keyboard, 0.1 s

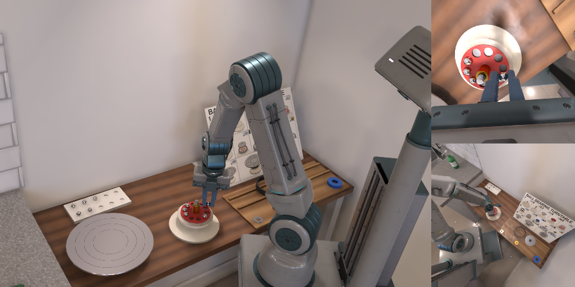R 76 953 1137, -1 100 1, 100 1 -3, 15. Base. Camera 1060, 6 54 84, 99 -10 0

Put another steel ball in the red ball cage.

> f8 x2
